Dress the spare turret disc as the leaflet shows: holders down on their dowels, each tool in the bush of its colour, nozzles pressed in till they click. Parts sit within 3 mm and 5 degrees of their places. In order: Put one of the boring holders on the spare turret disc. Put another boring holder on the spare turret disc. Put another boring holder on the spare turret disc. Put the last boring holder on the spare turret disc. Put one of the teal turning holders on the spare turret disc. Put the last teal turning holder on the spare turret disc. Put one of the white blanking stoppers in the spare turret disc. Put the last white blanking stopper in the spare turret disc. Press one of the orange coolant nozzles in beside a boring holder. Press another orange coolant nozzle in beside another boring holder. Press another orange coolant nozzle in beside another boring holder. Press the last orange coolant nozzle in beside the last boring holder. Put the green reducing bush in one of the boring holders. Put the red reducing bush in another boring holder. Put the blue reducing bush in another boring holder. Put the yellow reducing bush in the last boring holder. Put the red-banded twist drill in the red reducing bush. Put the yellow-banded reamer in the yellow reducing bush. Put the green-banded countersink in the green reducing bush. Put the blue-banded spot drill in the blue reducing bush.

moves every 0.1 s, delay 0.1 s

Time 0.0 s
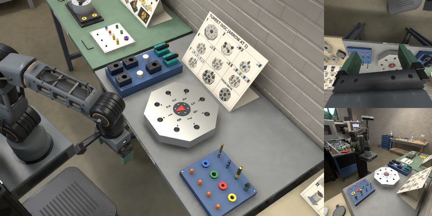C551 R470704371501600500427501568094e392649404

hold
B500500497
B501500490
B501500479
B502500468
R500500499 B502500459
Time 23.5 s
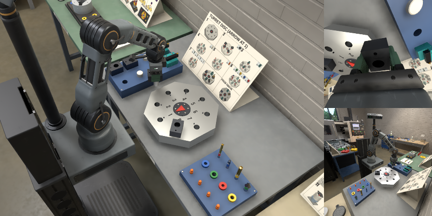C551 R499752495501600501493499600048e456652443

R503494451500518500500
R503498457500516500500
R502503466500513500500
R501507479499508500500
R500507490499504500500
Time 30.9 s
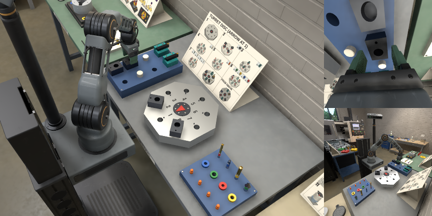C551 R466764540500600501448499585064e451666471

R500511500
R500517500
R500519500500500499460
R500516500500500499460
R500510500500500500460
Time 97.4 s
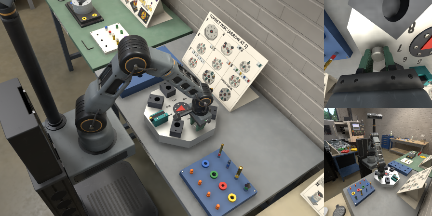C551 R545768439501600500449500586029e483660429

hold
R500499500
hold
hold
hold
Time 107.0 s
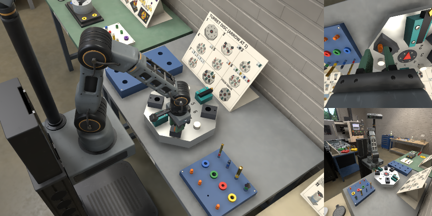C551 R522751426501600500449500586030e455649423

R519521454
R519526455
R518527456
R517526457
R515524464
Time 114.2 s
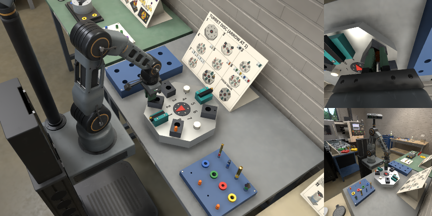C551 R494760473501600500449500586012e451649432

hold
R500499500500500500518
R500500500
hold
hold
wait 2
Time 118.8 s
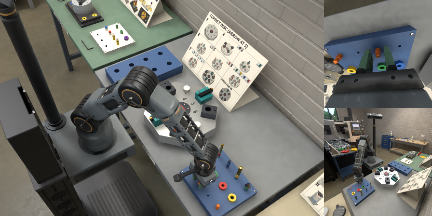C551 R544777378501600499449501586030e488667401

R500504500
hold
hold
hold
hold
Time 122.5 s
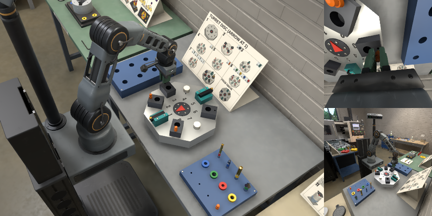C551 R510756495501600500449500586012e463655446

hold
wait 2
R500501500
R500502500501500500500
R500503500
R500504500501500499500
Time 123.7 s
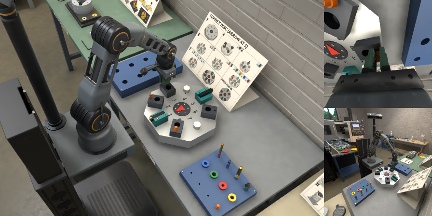C551 R510759495502600502449499586012e464655447

R500509500
hold
hold
R500504500
R500501500
R500499500
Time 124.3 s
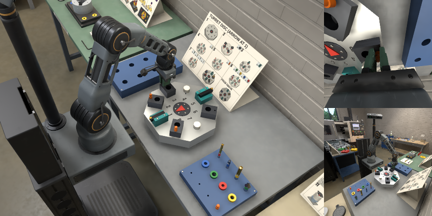C551 R510760495502600502449499586012e464656447

hold
hold
R500499500500500500518
R500500500
hold
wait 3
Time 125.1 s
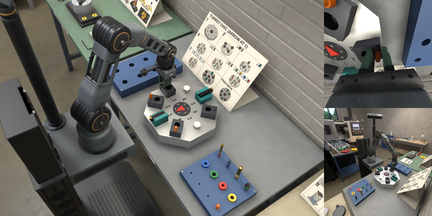C551 R510760495502600502449500586027e464656447

hold
R500492500
R501484499
R502475495
R504472488
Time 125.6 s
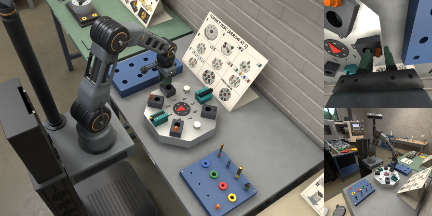C551 R510756495502600502449500586030e463655446

R510479472
R515491456
R518500449
R518505449
R518507449
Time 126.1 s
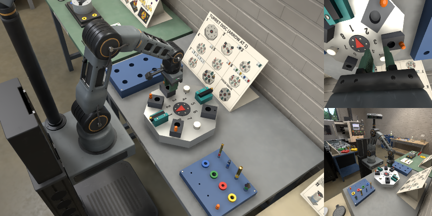C551 R517749475502600502449499586030e459651436

R518507448499500500500
R518507448
R518507448
R518507448
R518508448
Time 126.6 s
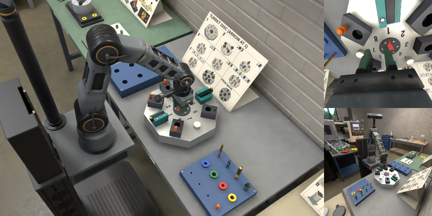C551 R527752448502600502449499586030e461650429

R518508449
R518507449499500500500
R518507448
R519507448
R519507448
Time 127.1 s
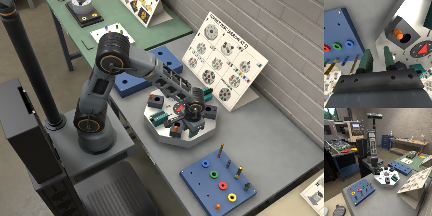C551 R536756420501600501449500586030e468653422

R518507448
R518507448
R518508448
R519508448499500500500
R518507448
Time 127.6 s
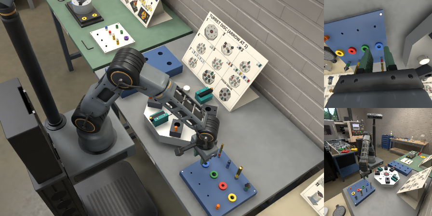C551 R546759392501600501449500586030e478658411

R518507448
R518508448
R518509449
R517510452
R514514461499500500500
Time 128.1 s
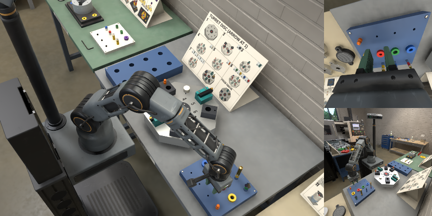C551 R555763365501600501449500586030e488669398

R511517471
R507516483
R503512492
R501507498
hold
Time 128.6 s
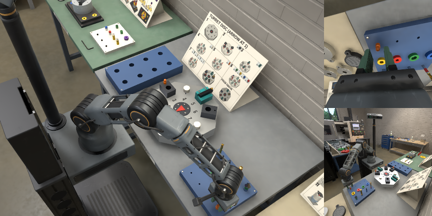C551 R559771354501600500449501586030e494679390

hold
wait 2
R500505500
R500510500
R500516500
R500518500500500500470
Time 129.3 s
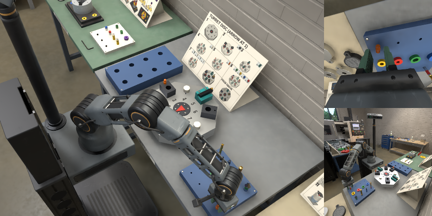C551 R559774354501600500449501586030e495681390

R500515500
R500510500
hold
hold
hold
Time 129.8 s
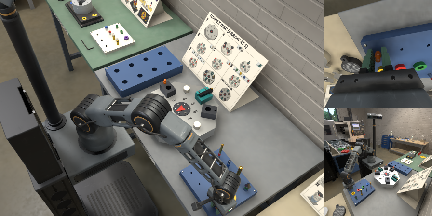C551 R559779354501600500449501586015e496683389

hold
R500493500
R500485501
R500474505
R500468512
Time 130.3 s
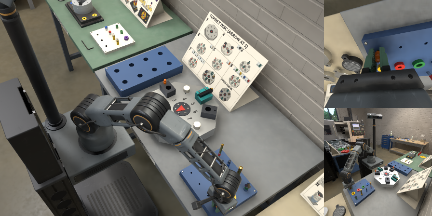C551 R559775354501600500449501586012e495680390

R501465524
R502467536
R503473544
R503480548
R503485551
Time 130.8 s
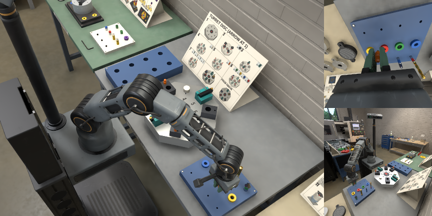C551 R560758371501600499449501586012e489668402

R503488552
R503489551
R503489551
R503489552
R503489552
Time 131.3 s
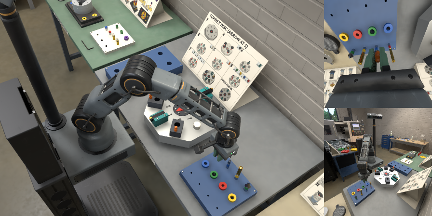C551 R561752396501600500449501586012e487664412

R503489552
R503489551
R503489552
R504490552
R503492552
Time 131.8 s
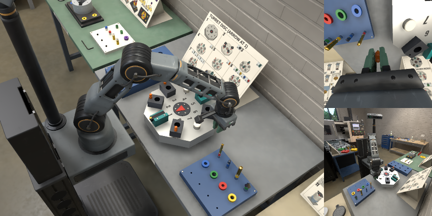C551 R563747425501600500449501586012e485662423

R503496551
R503505549
R503515544
R502523531
R501525516
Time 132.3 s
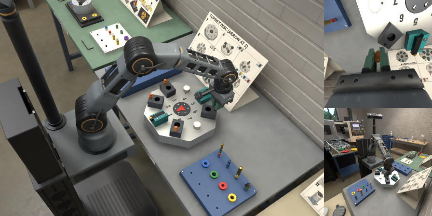C551 R565747451501600500449501586012e488665433

R500521506
R500514502
R500507500
hold
hold
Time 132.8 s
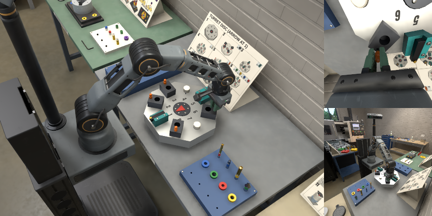C551 R565757456501600500449500586012e491668435

hold
R500500500
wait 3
R500502500
R500503500
R500505500
R500506500
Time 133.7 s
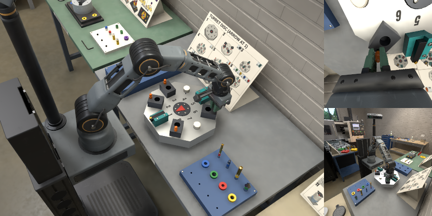C551 R565758456501600500449500586012e492668435

R500506500
R500506500
R500507500
R500508500
R500509500
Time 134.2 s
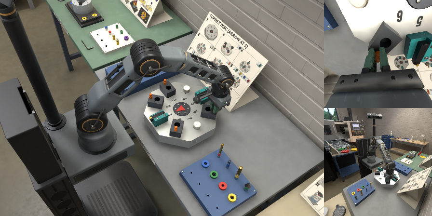C551 R565760456501600500449500586012e492669436

hold
hold
R500503500
R500500500
R500499500
hold
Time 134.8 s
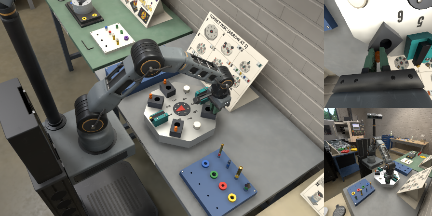C551 R565760456501600500449500586012e493669436

R500498500
hold
hold
R500499500501500499518
R500500500
R500500500500500500500
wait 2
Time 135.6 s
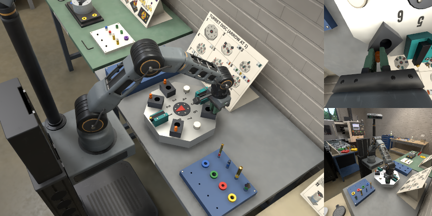C551 R565760456502600501449500586016e492669436

hold
hold
hold
R499492500
R499483499
R499473495
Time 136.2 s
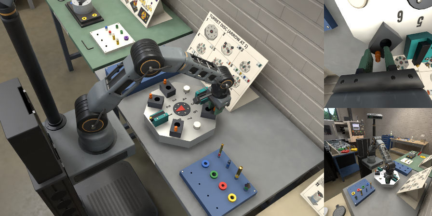C551 R565758456501600501449500586030e491668435

R499469487500500500517
R498476470
R497488454
R496499446
R496504445
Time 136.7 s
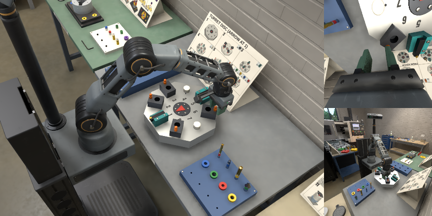C551 R564747444502600501449500586041e486663430

R495506445
R495506445
R495507445499500500500
R496509445
R496513447
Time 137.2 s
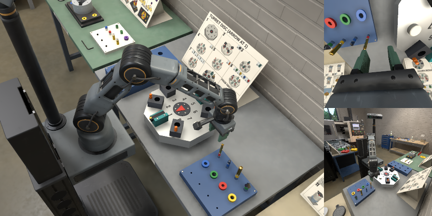C551 R561751411502600501449500586047e485662416

R496519449
R496529457
R498536467
R499538481
R500534492499500500500
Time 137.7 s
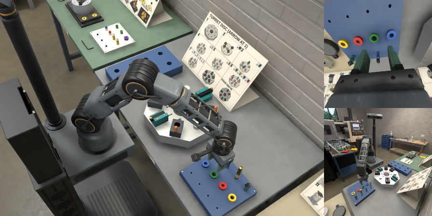C551 R559765388501600500449500586047e491669406

R500525499
R500516501
R499508501
R500502500
hold
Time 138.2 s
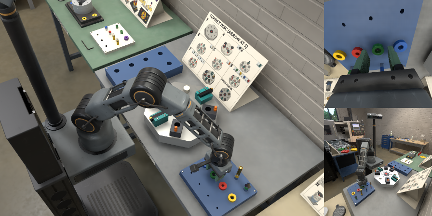C551 R559775387501600500449501586047e494672405

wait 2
R500505500
R500510500500500500460
R500511500500500500460
R500509500500500500460
hold
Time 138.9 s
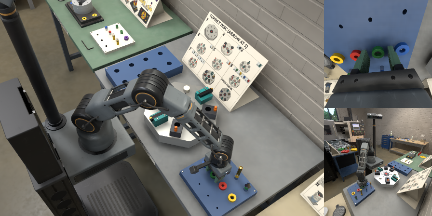C551 R559778387501600500449501586047e496674405

R500502500500500500460
hold
hold
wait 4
R500493500
R500486500
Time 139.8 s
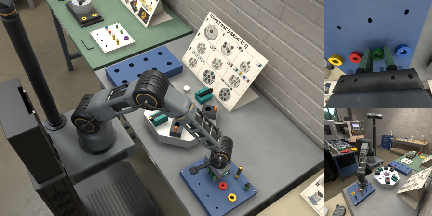C551 R559779387501600500449501586030e496674405

R500479500
R498476502500499500500
R493474509500496500500
R487472518500493500500
R480472528500490500500
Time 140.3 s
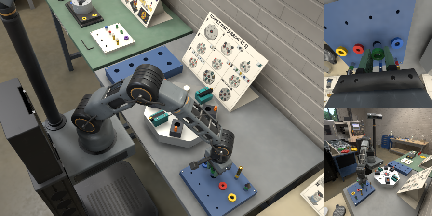C551 R558769388501600500447501585030e491668407

R475474534500488501500
R472476537500486501500
R472477538500486500500
R471478538500486500500
R471478538501486501500
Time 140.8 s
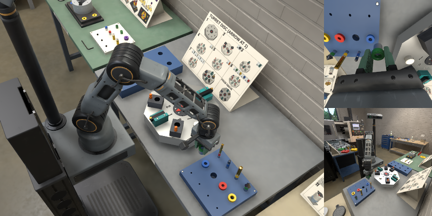C551 R543754408502600499428502569030e472654418

R471479538501486501500
R471481539500485501500
R472487539500485500500
R473495537501486500500
R479508528501490501500
